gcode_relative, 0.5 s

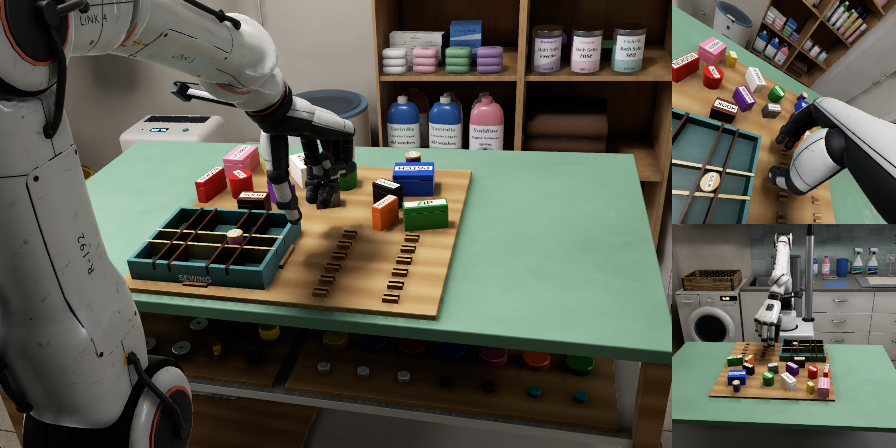R 569 -26 88, -1 -2 -100, 95 -30 0, 43, tips 21 34 176, 34 98 178, 9 99 178, -14 58 93, -31 57 83. Base. Camera -332 -343 559, 84 26 -47, 25 -97 -8

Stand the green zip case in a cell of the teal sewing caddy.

G91 G1 X34.2 Y-70.2 Z-3.2 A0.1 B0.0 C14.4 S42.9
M100 (ring) 0.0 -1.2 0.5
M100 (little) 0.6 -1.1 0.9
